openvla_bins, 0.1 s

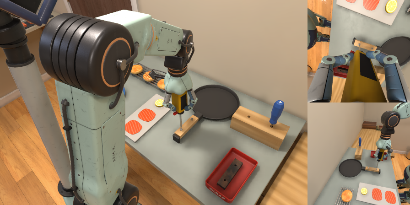R 89 9 799, 11 70 71, 82 -47 34, 37, tips 0 -22 145, 25 14 146, -26 13 146. Base. Camera 768, -12 -70 -70

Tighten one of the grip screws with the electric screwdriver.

128 128 128 128 128 128 40 128 127 129 128 128 127 129 129 128 128 128 128
